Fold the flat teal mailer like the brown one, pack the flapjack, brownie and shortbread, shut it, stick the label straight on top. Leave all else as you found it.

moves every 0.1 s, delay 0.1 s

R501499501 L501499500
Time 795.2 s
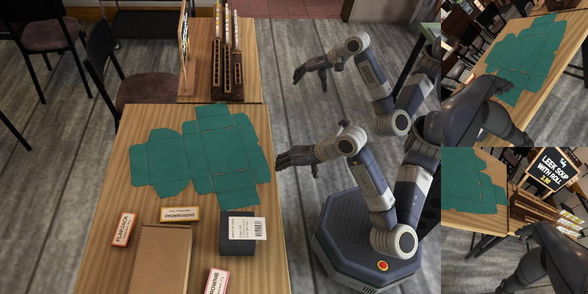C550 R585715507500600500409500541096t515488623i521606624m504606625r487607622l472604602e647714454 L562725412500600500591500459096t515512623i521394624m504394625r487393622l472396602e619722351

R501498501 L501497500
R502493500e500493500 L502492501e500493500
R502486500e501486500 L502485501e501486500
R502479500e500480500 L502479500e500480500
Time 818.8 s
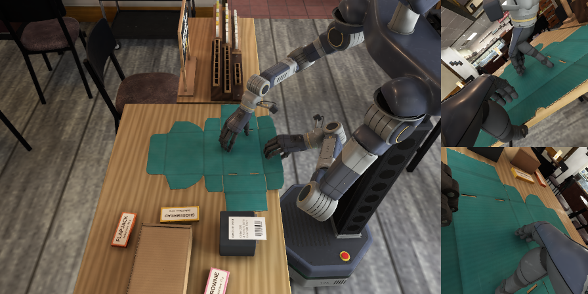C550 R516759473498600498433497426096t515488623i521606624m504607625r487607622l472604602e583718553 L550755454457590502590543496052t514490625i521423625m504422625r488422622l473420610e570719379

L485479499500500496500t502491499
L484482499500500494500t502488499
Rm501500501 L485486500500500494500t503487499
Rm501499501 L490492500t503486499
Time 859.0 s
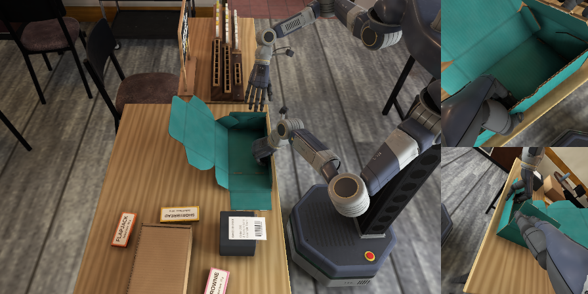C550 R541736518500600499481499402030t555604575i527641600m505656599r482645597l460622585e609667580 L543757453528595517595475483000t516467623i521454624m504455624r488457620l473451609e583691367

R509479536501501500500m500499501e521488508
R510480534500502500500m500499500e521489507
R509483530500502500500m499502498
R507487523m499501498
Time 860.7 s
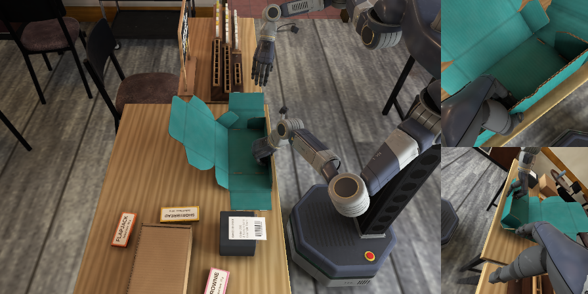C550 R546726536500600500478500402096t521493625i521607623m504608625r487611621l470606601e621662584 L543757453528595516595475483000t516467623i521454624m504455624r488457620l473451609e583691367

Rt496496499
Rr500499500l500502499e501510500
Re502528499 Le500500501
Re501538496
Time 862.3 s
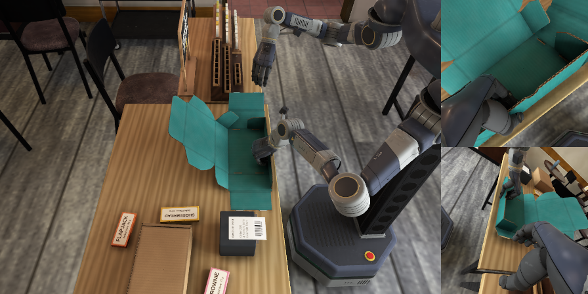C550 R546722524505600502461504408068t515505624i521587625m504589625r488590622l473589609e615700571 L543757453527595517595476483000t516467623i521454624m504455624r488457621l473451609e584691366

R501488459502517495500i500498500r500497500
R501489462502517495500t500513500i500492500m500497500 L505507498501500500500r500501499
R499491469502518495500t500501500i501500500m500498500
R497495479502518495500i500502500 L505506499501501499500
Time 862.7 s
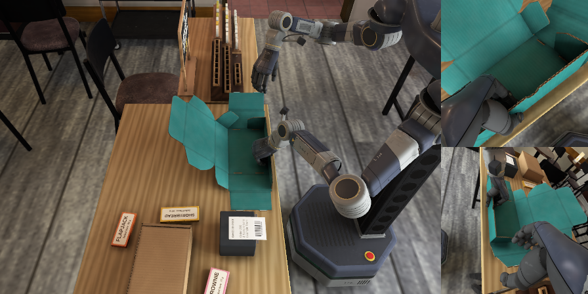C550 R546717507514599503440511421053t515514624i521580625m504585625r488585622l473587609e606696569 L543757453526595519596477483000t516467623i521454624m504455624r488457620l473451609e585692365

R496498486502517495500i500504500 L505506499502501499500
R497499489502517495500t500497500
R497499490502517495500 L506506499502500500500
R497499491501517494500e486491496 L506506499502500500500
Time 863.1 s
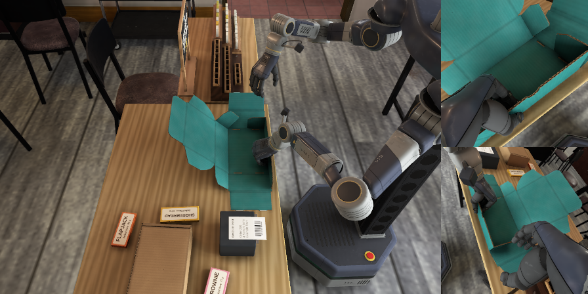C550 R544716501522598502422519440059t515510624i521584625m504584625r488585622l473587609e600694567 L543757453525594521596478482000t516467623i521454624m504455624r488457620l473451609e586693364

R497502489501517494500 L506506499502501500500
R497506486501517495500
R497510482500517496500 L505506499502501499500
R498515478499517497500
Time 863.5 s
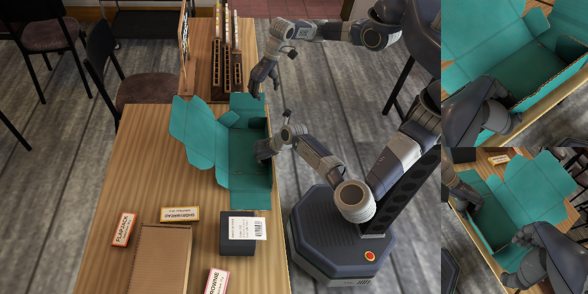C550 R543718496530595496411526462060t515509624i521584625m504584625r488585622l473587609e594693564 L543757453524594523596480481000t516467623i521454624m504455624r488457620l473451609e588694363

R498518476498518497500 L505506500501500499500
R498518476497518497500 L505506500501500499500
R498519476498517497500 L505506500502500499500
R499519476498517497500e491509484
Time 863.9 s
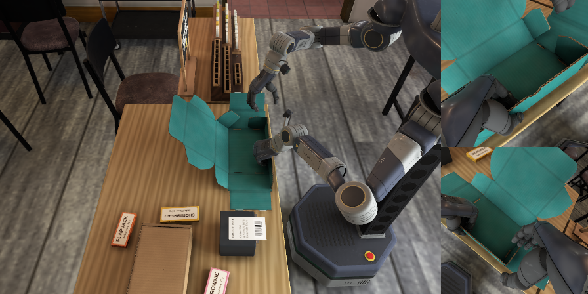C550 R542725486532594486406530483060t515509624i521584625m504584625r488585622l473587609e592697559 L543757453523594525596481481000t516467623i521454624m504455624r488457620l473451609e588694362

R499516479498516497500e492507486
R499512485498512498500 L505506500
R500507491499507499500 Lm501509495r501502499
R501503496
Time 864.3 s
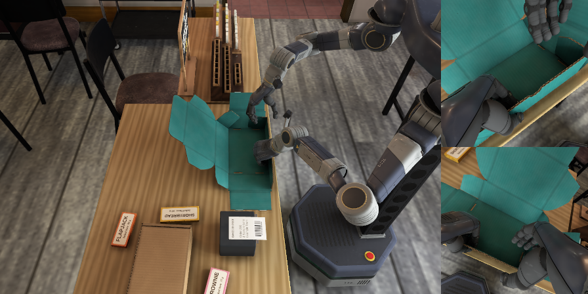C550 R541732476532591476406534505060t515509624i521584625m504584625r488585622l473587609e588701552 L543757453523594526596482481000t516466623i521454624m504455624r488457620l473451609e589695362

L505506500
Lt500463481i497522487m501508496r500501500
hold
Lm501510494
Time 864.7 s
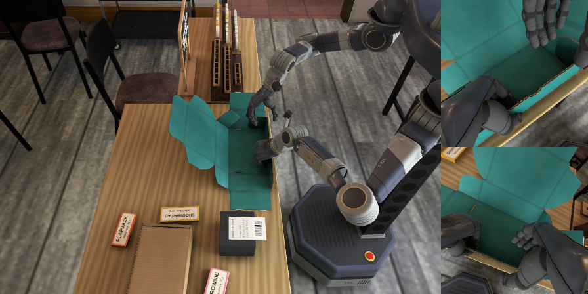C550 R541733476532592475406534506060t515509624i521584625m504584625r488585622l473587609e588701552 L543757453523594526596482481000t516466623i521454624m506454625r489457620l473451609e589695362

R501499500 Lm499515490r500501499
R501498500 L504506500500501499500
Lm501511493r501502499
Lm501510494r501502499
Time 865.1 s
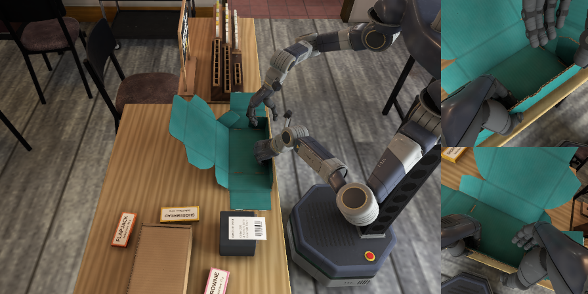C550 R541732476532592475406534506060t515509624i521584625m504584625r488585622l473587609e588701552 L543757453523594526596482480000t515466623i521454624m504455624r488457620l473451609e589695362

R501500500
hold
R501502500 Lm501509494r500501500
R502515498500501500500
R503530497
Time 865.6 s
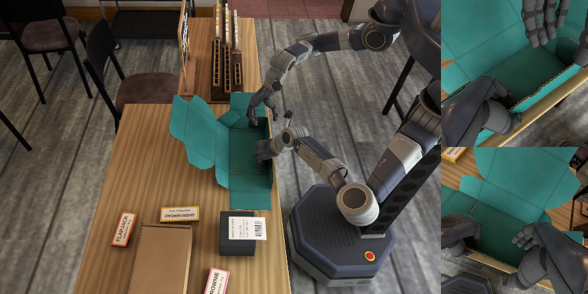C550 R541733476532592475406534506060t515509624i521584625m504584625r488585622l473587609e589702552 L543757453523594527596482480000t515466623i521453624m505454625r489457620l473451609e589695362

R503536497500501500500e512515497 Lm501511493r500502499
R503535497e511513498 Lt500472488i498517491m500509495r500501499
R502528498500501501500e509510497 L504504500t500490497i499506498m500503499
R501521499e507508498 L504503500t500501500i500499500m500499500r500499500l500499500
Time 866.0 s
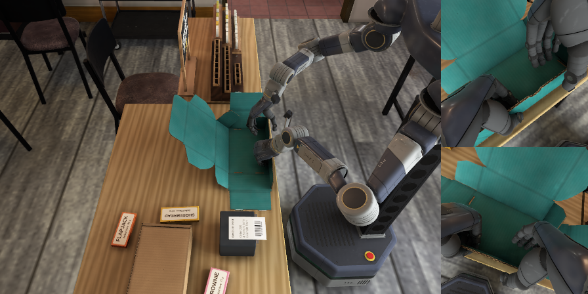C550 R542749474532591475406535507060t515509624i521584625m504584625r488585622l473587609e594708550 L543757453523594526596482480000t516466623i521453624m505454625r488457620l473451609e589695362

R500518500 L504501500t500502500i500498500m500498500r500498500l500498500
R501516500 L504499500t500502500i501494502m500497500r500496500l500496500
R501509500 L502498500t500503500i501493501m501496500r500495501l500495500
R502506500t500502500 L501498500t499508500i500484500m500487500r500483502l499485500
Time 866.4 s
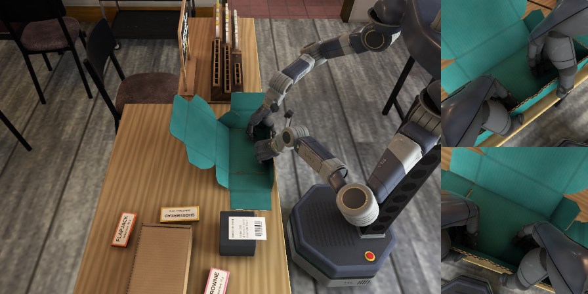C550 R542755474531592475406533508061t515507624i521584625m505584625r488584621l473587609e596710550 L544757453524594526596481480003t516469623i521451625m505452625r488454620l473449609e589695362

Rt500503500 L500498500t499504501i500483499m500486500r500487501l500488500
Rm499501501r499502501 L500496500t500500501i500485499l500491500
Rt500503501m499502501r499503501 L500488500t500496501i500496500r499494500l500496500
Rt500504501 L500481500i500502500m499498500e496489497
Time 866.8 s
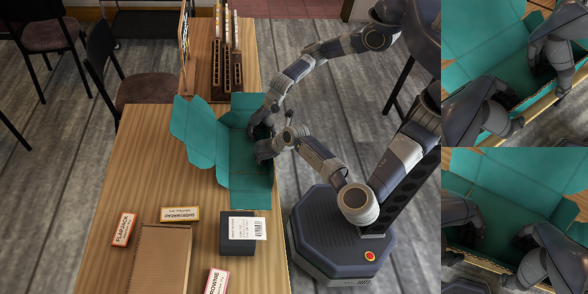C550 R542755474529592475406532508061t515507624i521584625m505583625r488583621l473587609e596711550 L545755453524593526596481480024t515474624i521432625m505437625r488440622l472435609e589693361

Rm499503501r499504501 L500486500l500499500e496491498
Rt500505500r499504501 Le498497500
Rt500505500m499503501r499505501
hold
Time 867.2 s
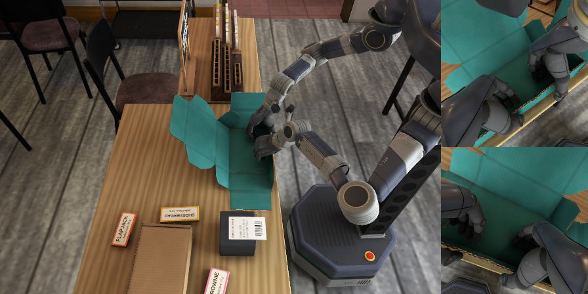C550 R542755474529592475406532508060t515508624i521584625m504583625r488583621l473587609e596711550 L544750453524593526596481480021t515471625i521435625m504436625r487435622l472433609e588691361

Rt500504500m499503501
Rr499505501 Lt500507501i500490501m500496501r500499500
Rr499506501 Lt498528501i500472499m500478501r500488501l500495501
Rm499504501 Lt499548494i500448489m500460497r499468499l498482500
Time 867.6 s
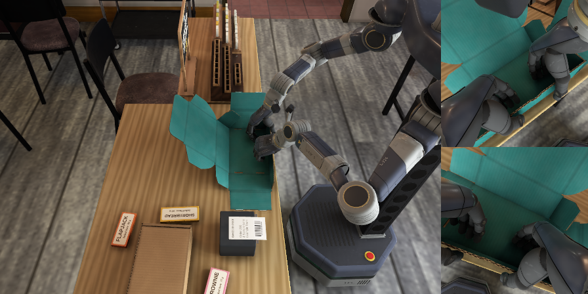C550 R542755474529592475406532508059t515510624i521584625m504584625r487583621l473587609e596711550 L544751453524593526596481480029t515475625i521429626m504433626r487434622l472433609e588691361

Lt500550485i500452485m500449487r500450491l495464493
Lt501538481i500466483m500460484r501449482l498456481
Rr500507501 Lt498519486i500484489r501467484l499464477
Lt501508493m500489493l501480483
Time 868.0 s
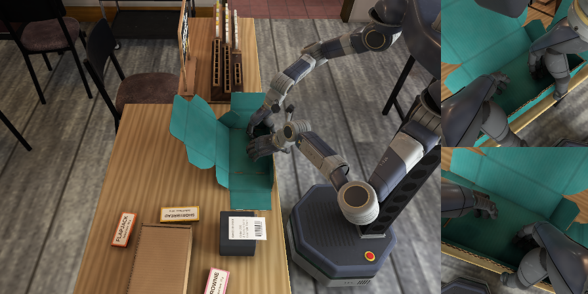C550 R542755474529592475406532508059t515510624i521584625m504584625r487584621l473587609e596711550 L544751453524593526596481480096t515532611i521374610m504377613r487378610l468389598e588691361

Rt501502500m499504501 Lt501502497l501491490
L500498500t501497503i500504504m500503504r500504504l503503503
L500491498t500489509i500512510m500512510r500512510l503509509
Rr499508501 L500482494t500489509m500512510r500512510
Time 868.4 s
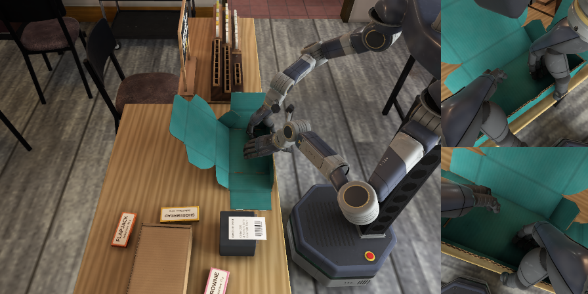C550 R542755474529592475406532508059t515510624i521584625m504584625r488584621l473587609e596711550 L544750453524593526596481480096t515535607i521371608m504371610r488371606l470377586e588691361

Rm499505501 L496474486502498500500t500490507i500512509m500513509r500513509l501509508
L492471478503496500500t500494504i500510507m500506504r500506504l500504504e509485482
Rt500501501 L485477470505493499500t500496503i500506504m500506503r500506503l500504504e515488479
Rr499509501 L479485464507491498500t500496502i500504502l500504503e521497479
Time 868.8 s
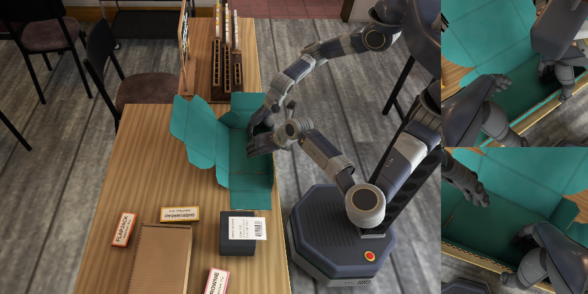C550 R542755474529592475406532508059t515510624i521584625m504584625r487584622l473587609e596711550 L542739445523593530597482483096t515522618i521387621m504387622r488386618l472388597e592685353

L475489461508489499500t500495502e524502481
L475490460508488499500t500498500i500504501m500502500e523503484
Rt501503500i500498500m499500500r500497500l500494500 L476490461508489499500t500488503i500509503m500505501e520502487
Rt501509499i500495500m500497500r500495500 L477491463508490499500t500499500i500501500m500501500e517502490
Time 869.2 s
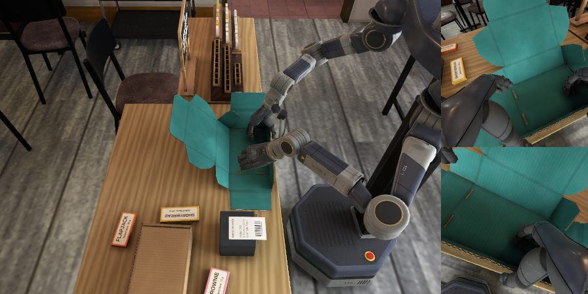C550 R542755474529592475406532508060t515509625i521584625m504584625r487584622l473586609e596711550 L531733428518587545598481498096t515517620i521392622m504391623r488389619l472392600e602686346

Rt501515499i500492500m500496500 L481493470506491499500t500491503i500503501m500502501
Rt501512499m500497500 L485496479504494499500t500505499i500495498m500497499
Ri500494500m500495500r500495500l500496500 L481506488503496498500i500496499
Rm500494500r500492500l500493500 L473516494503497498500
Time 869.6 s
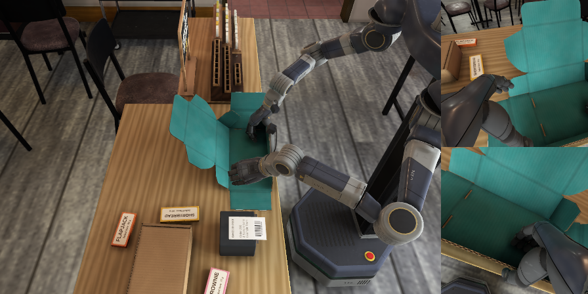C550 R541755474529592475406532508044t516519624i521576625m504580625r488580621l473581609e596711550 L522731416514583554597479507096t515513622i521393622m504391623r488389619l472392600e604688345

Rt499502500i500497500r500492500l500493500 L466524498503498498500m500499500
Rt499500500r500494500l500495500 L466526499503498497500e476508521
Rt499499500 L478523507502499498500e481506518
Rt500499500i500501500 L492518517e488506514
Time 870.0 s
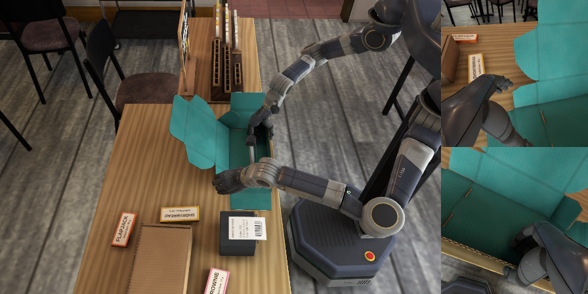C550 R542756474530592475406533508038t515520624i521573625m504574624r488571621l472573609e596711550 L510740415516580558596474509096t515516621i521390622m504389623r488389619l472392600e597691351

Rt500499500 L500516523
L502515523
L501514520
L502512517t500502499i500498499m500498499r500498499l500498498
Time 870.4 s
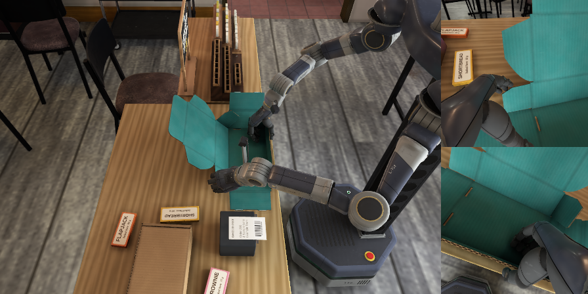C550 R542756474530592475406533508041t515517624i521574625m504573624r488569621l472572609e596711550 L507748424516579559596474508096t515516621i521390622m504389623r488389619l472392600e593694357

Ri500501500 L509506512500499501500
Rt500500501 L515500507500498501500t500504497i500496497m500496497r500496498l500496497
L514497504i500497498r500497498e507499493
Rt500501500 L512496503500499500500t500503498i500497497m500496498r500496498l500497498e504497494
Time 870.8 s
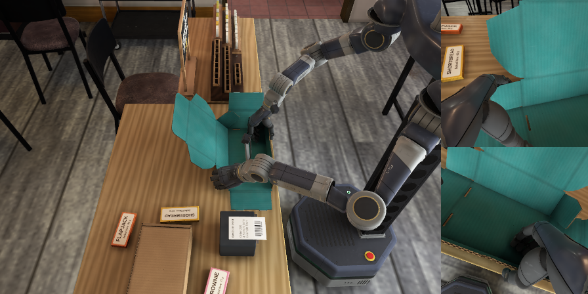C550 R542756474530592475406533508043t515516624i521575625m504573624r488569621l472572609e597711550 L511751429514579559596475510096t515519619i521385619m504386621r488386618l472389597e595696357

L510495503500499501500t500504498i500497497m500496498r500496497l500497498
L510496503500499501500t500505498i500495496m500495497r500495496l500495496
L510496503500499501500t498504498i499495496
L510496504500499501500t500505497i499495496m500496497r500496497l499496496
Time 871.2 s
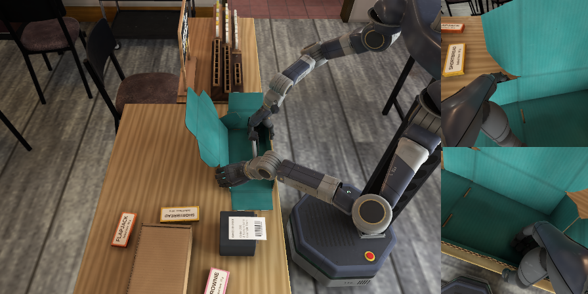C550 R542756474530592475406533508043t515516624i521575625m504573624r488569621l472572609e597711550 L515749431512580559596476512096t515524616i521380615m504381618r487381614l472384593e597696354

L510497504500498501500t501504497i500496496m500497497r500497498l500498498
L511497503t501505497i500495496m500496496r500496497l500498498
L513498503500499500500t500504497i500496497m500496497r500496497l500498497
L514498504500499501500t500505496i500497498m500495496r500495496l500497497e506501496
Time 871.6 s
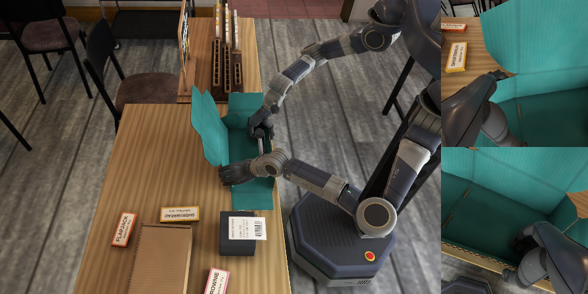C550 R542756474530592475406533508043t515516624i521575625m504573624r488569621l472572609e597711550 L519748432510580559596477514096t515530613i521374609m504377614r487376610l471381590e600697353

L515499504500499501500l499496496e507501496
L517499504500499501500t500504495i500498498m500495496r500496496l498493491e509504497
L518500504500499501500r500497497l498494492e510506497
L517502504500499501500l498494492
